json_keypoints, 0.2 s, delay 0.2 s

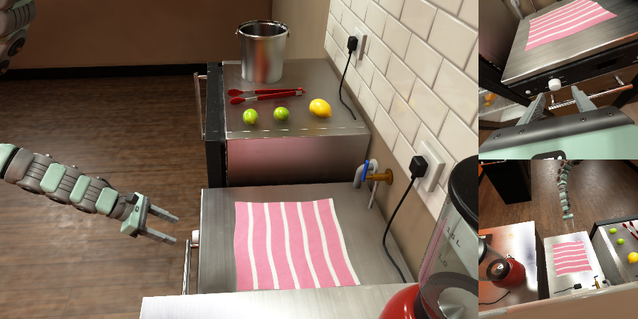R 350 -165 700, 75 -6 -66, -19 -97 -12, 62. Base. Camera 388 -908 1517, 17 77 -61, 97 -22 -1
{"arm": {"points": [260.0, -157.3, 779.3, 357.8, -124.9, 705.3, 342.1, -205.0, 695.1]}, "base": [0.0, 0.0, 0.000]}

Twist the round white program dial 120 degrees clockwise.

{"arm": {"points": [260.0, -157.2, 742.5, 357.8, -124.7, 668.5, 342.1, -204.8, 658.3]}}
